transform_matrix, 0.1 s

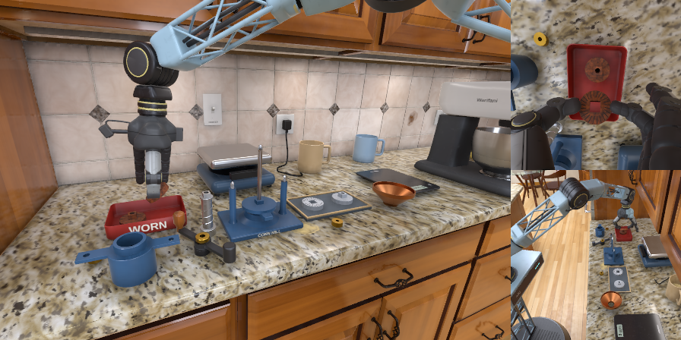R 608 703 997, -3 10 -99, 97 23 -1, 46, tips 0 -36 161, 30 95 176, 0 33 162, -30 95 176. Camera 24 553 1234, 94 -15 -31, -16 -99 2
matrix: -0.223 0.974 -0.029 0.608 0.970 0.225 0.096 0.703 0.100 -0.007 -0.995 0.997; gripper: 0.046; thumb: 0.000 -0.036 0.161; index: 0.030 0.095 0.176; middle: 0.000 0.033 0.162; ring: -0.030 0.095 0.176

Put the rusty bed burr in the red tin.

matrix: -0.224 0.974 -0.024 0.608 0.969 0.225 0.100 0.703 0.103 -0.001 -0.995 0.999; gripper: 0.032; thumb: 0.000 -0.014 0.148; index: 0.030 0.095 0.177; middle: 0.000 -0.001 0.144; ring: -0.030 0.094 0.176
